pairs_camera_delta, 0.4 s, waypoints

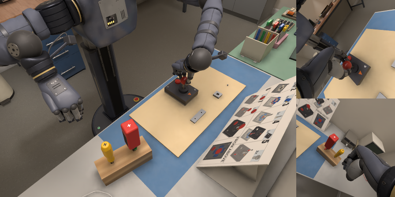R -199 47 591, 4 64 77, 70 53 -48, 0, tips 21 44 80, 17 47 124, 7 43 74, -10 40 67, -22 39 60. L 156 -81 875, 4 64 77, 31 72 -62, 26, tips 15 -25 124, 24 -66 125, 7 -67 125, -10 -43 56, -22 -41 51. Base. Camera 1585, -5 -64 -77

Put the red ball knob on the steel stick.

R: position x=+0 y=+1 z=+0 rotation rx=+0.1 ry=+0.0 rz=+0.0 grip=+1 thumb thumb_x=+0 thumb_y=+0 thumb_z=+0 index index_x=-1 index_y=+1 index_z=+1 middle middle_x=+0 middle_y=+0 middle_z=+0 ring ring_x=+0 ring_y=+0 ring_z=+0 little little_x=+0 little_y=-1 little_z=+1 | L: position x=+0 y=+1 z=-1 rotation rx=-1.4 ry=-0.9 rz=-2.4 grip=+4 thumb thumb_x=+0 thumb_y=+3 thumb_z=+0 index index_x=+0 index_y=-3 index_z=+0 middle middle_x=+0 middle_y=-3 middle_z=+0 ring ring_x=+0 ring_y=+0 ring_z=+0 little little_x=+0 little_y=+0 little_z=+0 | base forward=+0 left=+0 turn_left=+0.0
